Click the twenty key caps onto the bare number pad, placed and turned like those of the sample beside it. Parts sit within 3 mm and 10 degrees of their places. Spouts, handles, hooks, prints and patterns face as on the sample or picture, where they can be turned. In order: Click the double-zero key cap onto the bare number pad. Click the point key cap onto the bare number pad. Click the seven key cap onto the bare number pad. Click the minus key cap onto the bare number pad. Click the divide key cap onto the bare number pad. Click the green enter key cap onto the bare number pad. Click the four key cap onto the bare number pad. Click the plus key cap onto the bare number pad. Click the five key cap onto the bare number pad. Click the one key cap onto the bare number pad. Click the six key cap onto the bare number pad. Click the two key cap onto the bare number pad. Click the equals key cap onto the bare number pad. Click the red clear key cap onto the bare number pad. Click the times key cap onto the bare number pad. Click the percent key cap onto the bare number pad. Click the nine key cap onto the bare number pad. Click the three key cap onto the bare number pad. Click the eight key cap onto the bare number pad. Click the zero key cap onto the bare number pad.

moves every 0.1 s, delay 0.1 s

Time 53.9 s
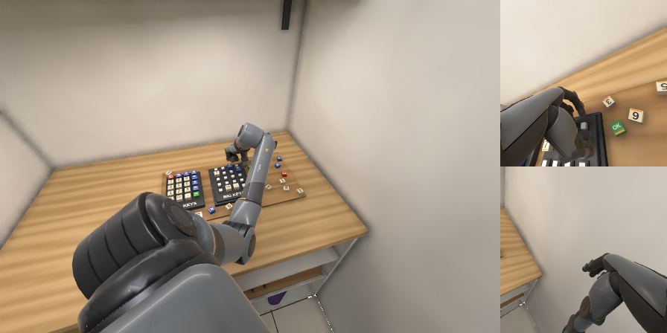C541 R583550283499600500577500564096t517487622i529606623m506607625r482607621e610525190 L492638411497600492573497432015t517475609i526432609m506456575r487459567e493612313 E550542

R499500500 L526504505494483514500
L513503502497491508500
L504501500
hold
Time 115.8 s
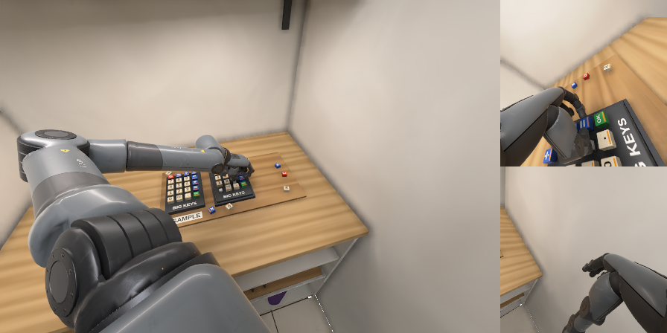C541 R583550283499600500577500564096t517487622i529606623m506607625r482607621e610525190 L492641389503600505415505448007t517470607i525439610m506455564r486457556e410557320 E550542

L500509500e502503502
L498511499t503482493i499517489e501504501
L499511499t503481492i498518488e501503501
Lt503480491i498519488
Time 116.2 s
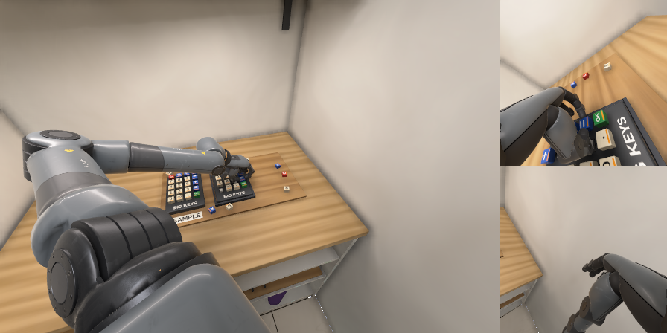C541 R583550283500600500577500564096t517487622i529606623m506607625r482607621e610526191 L493642390504600506415506448007t517471607i525439609m506455564r486457556e411557322 E550542

hold
L498511499t504479490i499520487
L498510499t503484493i499516491
L498507499t501494498i500506497
L499503499t500501500i500499500
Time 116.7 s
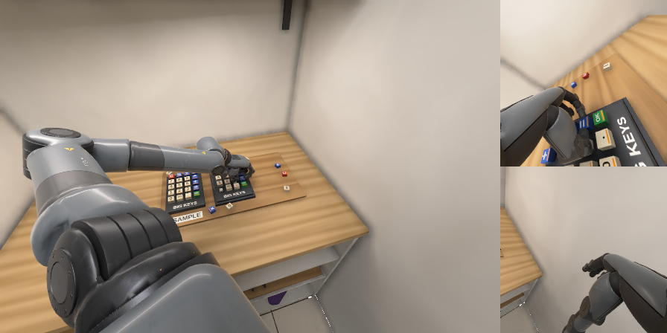C541 R583549283499600500577500564096t517487622i529606623m506607625r482607621e610525191 L492642390503600506415506448007t517471607i525439609m506455564r486457556e411556322 E550542

L499501499t500502500
L499500500t500503500i500498500
L499499500t500503501i500497500
L499498500t500505501i500496500
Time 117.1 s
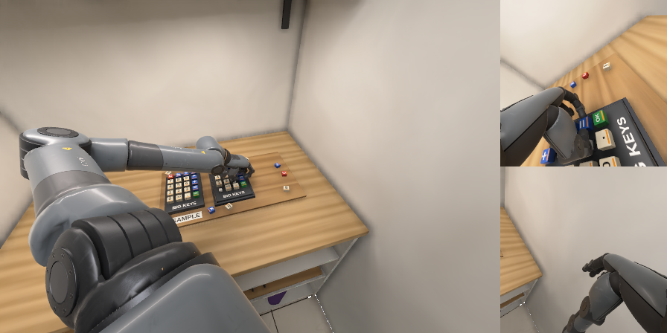C541 R583549283499600500577500564096t517487622i529606623m506607625r482607621e610525190 L492642389503600505415505448010t516473606i525437609m506455564r486457556e410555321 E550542

L499498499t500505501
R499500501 L499498500
L499496500t500501500i500498500m500501502r500501502
R500500500 L500494500i500498500
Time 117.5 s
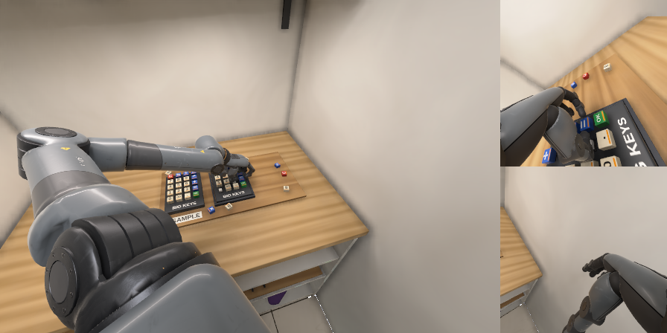C541 R583549283499600500577500564096t517487622i529606623m506607625r482607621e610525190 L491641389503600505415505448016t516477607i526434609m506455564r486457556e410555320 E550542

L500492499m500501503r500501503
L501492499t501498500m500500506r500501505
L501495500m500500506r500501505
Lt501499500m500500506r500501506
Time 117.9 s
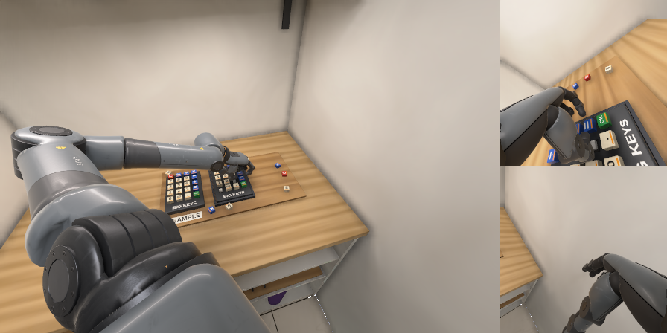C541 R583549283499600500577500564096t517487622i529606623m506607625r482607621e610525190 L492638389503600505415505448016t517476607i526432609m506456569r487459561e409554320 E550542

R501500499 Lm500500504
Lm500500503r500500503
L503499500500498500500m500500502r500500502
L513498503500490500500
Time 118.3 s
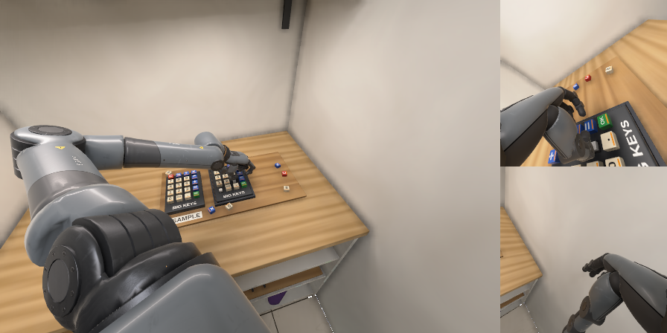C541 R583549283499600500577500564096t517487622i529606623m506607625r482607621e610525190 L492637389503600505415505447015t517475607i526432609m506456574r487460566e409554320 E550542

L525498507499480500500
L538498512499471500500e517551510
L548498515499464499500
L553498515499460499500
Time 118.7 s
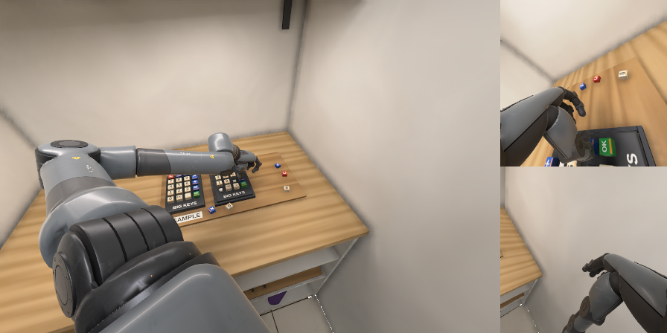C541 R583550283500600500577500564096t517487622i529606623m506607625r482607621e610525190 L504637393501600504437504422015t517475607i526432609m506456575r487460567e417574324 E550542

L554500515499459500500
L554502515498459500500
L554505515498459500500
L543507511499468501500
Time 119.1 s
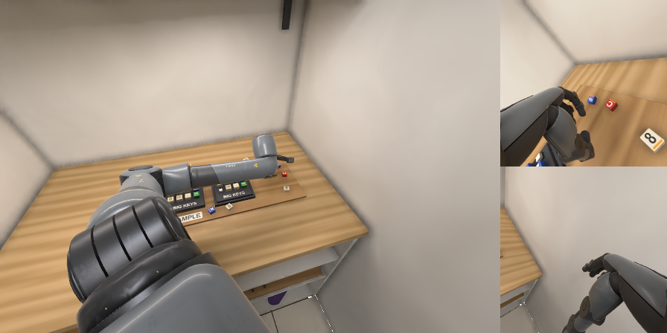C541 R583550283500600500577500564096t517487622i529606623m506607625r482607621e610525190 L527637400501600501494501400015t517475607i526432609m506456575r487460567e448593334 E550542

L527507506500480501500
R498500500 L511506502500490500500
hold
hold
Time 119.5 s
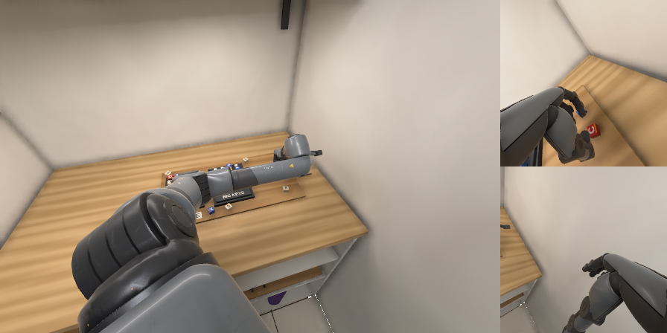C541 R583550283499600500577500564096t517487622i529606623m506607625r482607621e610525190 L537639402499600501520501402015t517475607i526432609m506456575r487460567e461596335 E550542

hold
L500500500
hold
R500500499 L501500500
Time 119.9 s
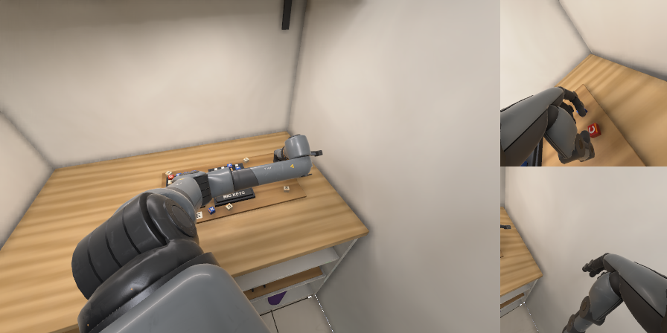C541 R583550283499600500577500564096t517487622i529606623m506607625r482607621e610525190 L537639402500600501520501402015t517475607i526432609m506456575r487460567e461596335 E550542

R500499499 L500500500
hold
L499505500
L499513499
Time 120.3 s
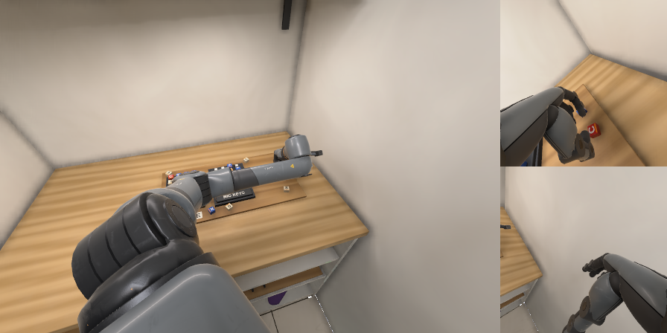C541 R583550283499600500577500564096t517487622i529606623m506607625r482607621e610525190 L537640402500600501520501402015t517475607i526432609m506456575r487460567e461596335 E550542

L499517498
L500516499i500501500
L500511500t500494501i500505500
L500507500t500490501
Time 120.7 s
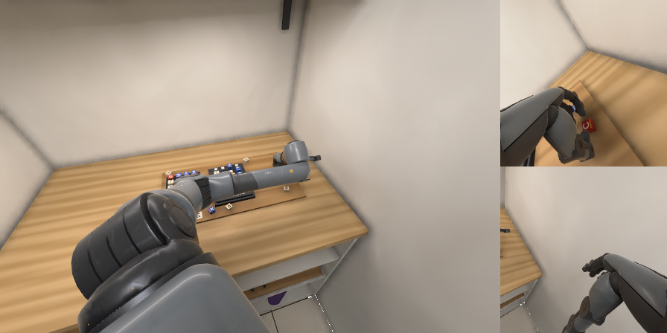C541 R583550283499600500577500564096t517487622i529606623m506607625r482607621e610525190 L537646402500600500520501402015t517475607i526432609m506456575r487460567e462598334 E550542

L500503500t500491500i500505500
Lt500501500i500505500
Lt501500498i500506497r500500499
Lt502491494i499514492m500500497r500500497
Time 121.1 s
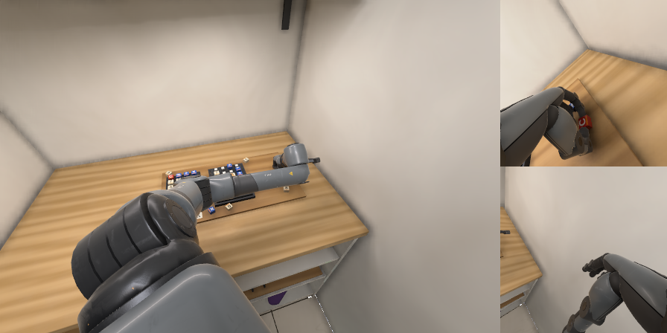C541 R583550283499600500577500564096t517487622i529606623m506607625r482607621e610525190 L537647402500600501520501402007t517470608i525437610m506456575r487460567e462599334 E550542

L500498500t503481490i499518488
L500495500t503480490m500500497r500500497
L495487500500503500500t503478490i498520488m500500497r500500497
L488479500500506500500m500500497r500500497e480489505
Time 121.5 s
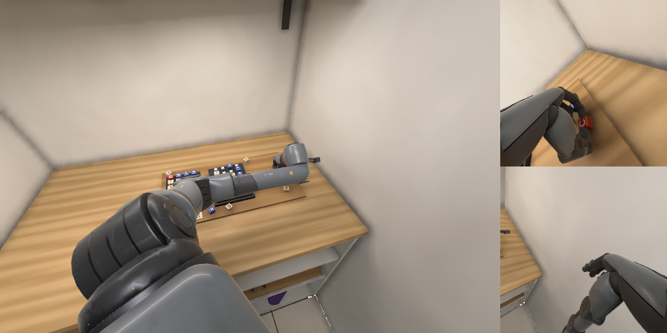C541 R583550283499600500577500564096t517487622i529606623m506607625r482607621e610525190 L537646402500600501520501402006t517470607i525439608m506456571r487460563e460598334 E550542

L474475501500513500500m500500497r500500497
L461475502499520500500t504480489m500500497r500500497
R498500500 L449481503499525500500
L444491503499528500500t504481491i498519488m500500497r500499497
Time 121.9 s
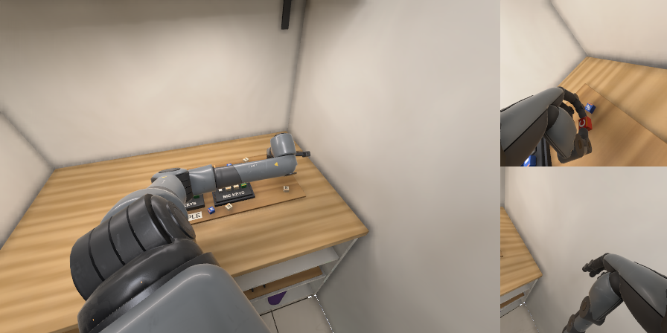C541 R583550283499600500577501564096t517487622i529606623m506607625r482607621e610525190 L524636403500600501497501400006t516470607i525438609m506456568r487460560e439589333 E550542

L442498502500530500500t504482491m500500497
L442499502500530499500i498518488
R501500499 L442499502499529500500i499518489m500499498r500499499
L442499502499530500500t504483491
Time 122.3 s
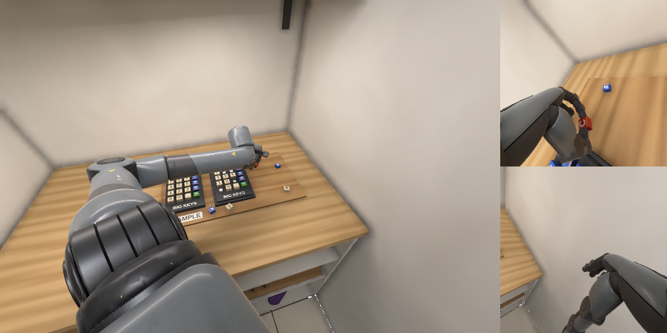C541 R583550283499600500577501564096t517487622i529606623m506607625r482607621e610526190 L499635404500600500454500411006t516470608i525439609m506456565r487459557e416571324 E550542

L445499502500529500500
L448499503500526500500t504483492i499517489r500499500e485482486
L453501502500524500500e491501489
L457504501499522500500
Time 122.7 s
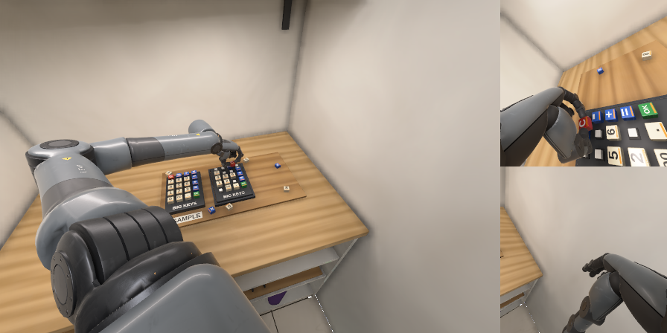C541 R583550283499600500577500564096t517487622i529606623m506607625r482607621e610526190 L476634405500600501423500437007t517470608i525439609m506455564r486457557e409563318 E550542

L467506500499518500500
L481507499499511500500
L492506499500505501500
L498502500500502501500
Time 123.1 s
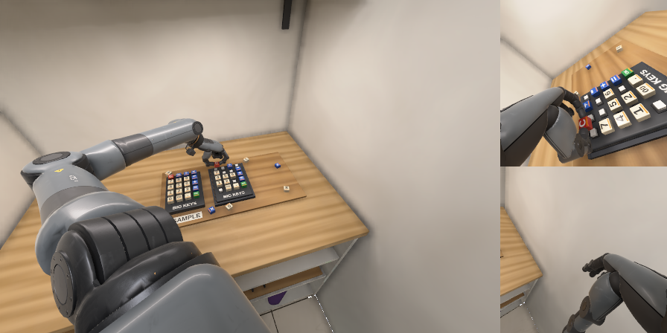C541 R583550283499600500577500564096t517487622i529606623m506607625r482607621e610525190 L464637405500600501411501455007t517470608i525439609m506455564r486457557e409568317 E550542

L500500500
hold
hold
hold
L498506498502498498500
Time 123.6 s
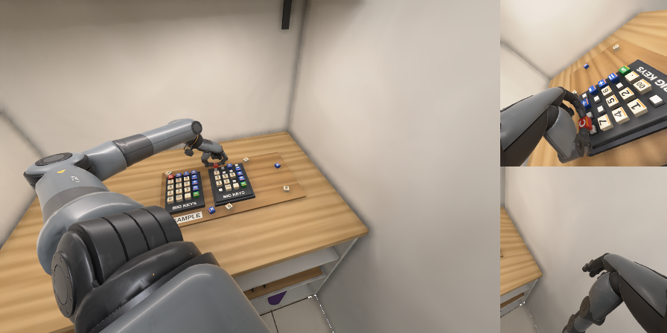C541 R583550283499600500577500564096t517487622i529606623m506607625r482607621e610525190 L464637405500600501410500456007t517470608i525439609m506455564r486457557e409568317 E550542

L497511498503496497500
L497511498
L499508499501499499500
L500508500
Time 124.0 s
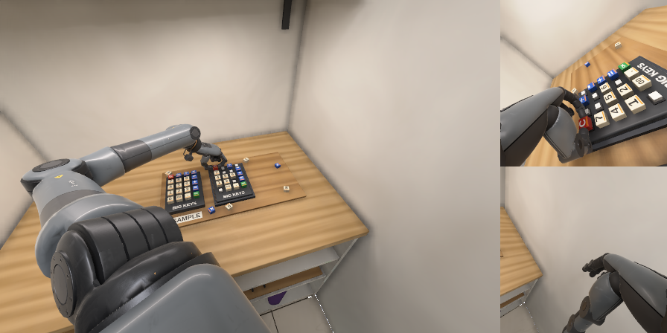C541 R583550283499600500577500564096t517487622i529606623m506607625r482607621e610525190 L463641405503600503412504453007t517470608i525439609m506455564r486457557e408570315 E550542

L500509500
L499511500
L499510500t504482491i499518488
L499510499t504481491i499519488
